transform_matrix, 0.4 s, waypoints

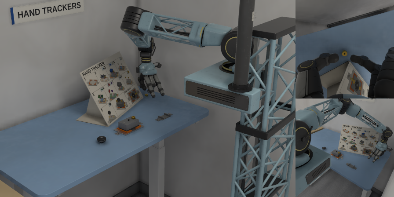R 766 -242 883, -3 1 -100, -94 33 4, 31, tips 0 -28 158, 30 124 157, 0 26 160, -30 125 157. Base. Camera -758 1565 1791, 60 -71 -38, -77 -64 0
matrix: -0.335 -0.942 -0.035 0.766 -0.942 0.335 0.015 -0.242 -0.002 0.038 -0.999 0.883; gripper: 0.031; thumb: 0.000 -0.028 0.158; index: 0.030 0.124 0.157; middle: 0.000 0.026 0.160; ring: -0.030 0.125 0.157
base: 0.000 0.000 0.000

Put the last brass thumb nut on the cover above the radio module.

matrix: -0.335 -0.942 -0.033 0.766 -0.942 0.335 0.015 -0.240 -0.003 0.036 -0.999 0.876; gripper: 0.023; thumb: 0.000 -0.023 0.158; index: 0.030 0.125 0.157; middle: 0.000 0.021 0.160; ring: -0.030 0.124 0.157
base: 0.000 0.000 -0.001
